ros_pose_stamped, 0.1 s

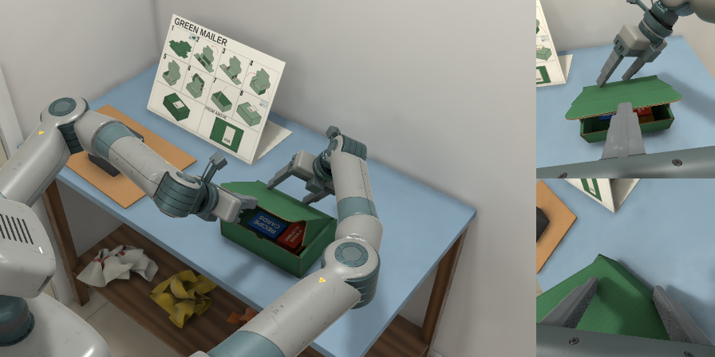R 807 -31 96, 7 59 -81, 41 -75 -51, 90. L 631 -36 210, 76 -12 -64, -12 -99 3, 0. Base. Camera -231 -630 1237, 62 40 -67, 54 -84 0
right_pose: {position: {x: 0.8070, y: -0.0308, z: 0.0955}, orientation: {x: -0.931, y: -0.188, z: -0.099, w: 0.295}}
right_gripper: {position: 0.0899}
left_pose: {position: {x: 0.6311, y: -0.0357, z: 0.2101}, orientation: {x: 0.905, y: -0.049, z: 0.421, w: 0.042}}
left_gripper: {position: 0.0000}
base: {forward: 0.0000, left: 0.0000, turn_left: 0.000}

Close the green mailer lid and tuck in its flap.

right_pose: {position: {x: 0.8059, y: -0.0302, z: 0.0931}, orientation: {x: -0.932, y: -0.188, z: -0.095, w: 0.294}}
right_gripper: {position: 0.0895}
left_pose: {position: {x: 0.6329, y: -0.0346, z: 0.1902}, orientation: {x: 0.906, y: -0.049, z: 0.419, w: 0.041}}
base: {forward: 0.0000, left: -0.0001, turn_left: 0.000}
